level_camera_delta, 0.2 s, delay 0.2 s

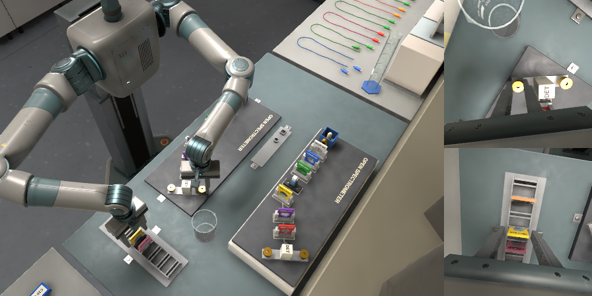R -288 1197 473, -1 100 0, 63 1 78, 67. L -70 1216 656, 0 100 1, -100 0 -2, 26. Base. Camera 1243, 0 82 57, 100 0 0

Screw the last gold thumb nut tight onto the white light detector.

R500501500 L500500500500500500515 B500500500
